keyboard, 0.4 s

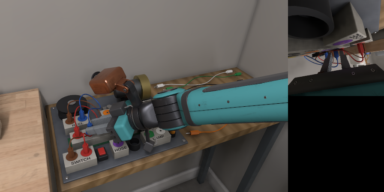R -115 414 443, -88 45 18, -20 0 -98, 24. Camera 461, 3 57 82, 100 -5 0

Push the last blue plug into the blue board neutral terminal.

> d23 r15 s6 k1 l3
